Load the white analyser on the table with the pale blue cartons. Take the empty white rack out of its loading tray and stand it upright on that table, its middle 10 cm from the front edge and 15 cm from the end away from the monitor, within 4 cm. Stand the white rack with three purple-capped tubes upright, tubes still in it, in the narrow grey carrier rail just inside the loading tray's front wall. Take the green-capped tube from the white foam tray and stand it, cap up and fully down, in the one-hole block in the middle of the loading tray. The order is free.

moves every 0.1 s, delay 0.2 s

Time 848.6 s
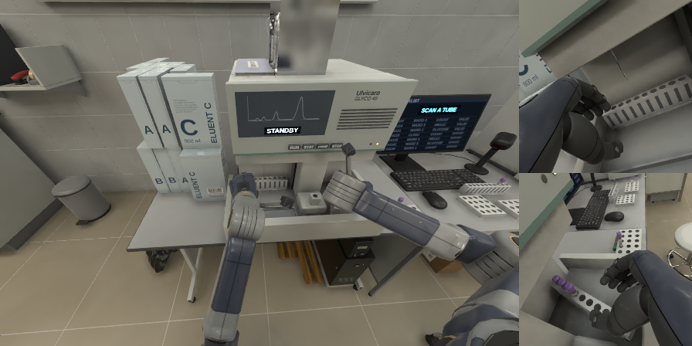C539 R567606359498569573599509495043t516518625i521575625m504577625r488577622l472579609e606583288 L491609361503585553516552416045t516484625i521424626m504424625r488424622l472409609e475630255

R498502500500501500500 Lt499500500l500512500
Li500499500
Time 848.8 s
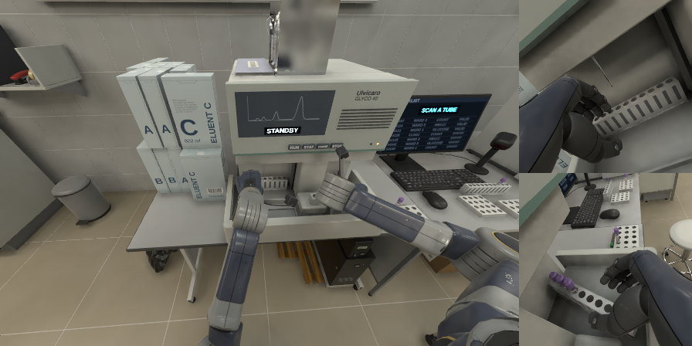C539 R566609360500569572599509492044t516518625i521576625m504577625r488577622l473579609e604585289 L494609364503584553511553416041t516481624i521426626m504425625r488424622l472412609e475629256

L499499499
Ll500502500
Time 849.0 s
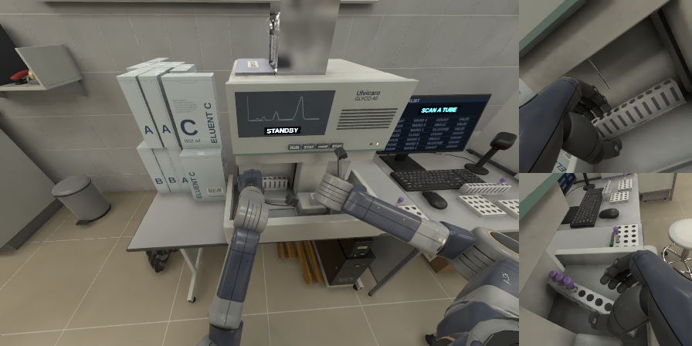C539 R566609360500569572599509491043t516518625i521576625m504576625r488577622l472579609e604585290 L494609364503584554511553416042t515482625i521425626m504425625r488424622l473420609e475629257

hold
R499498499
L498498498
R498498498
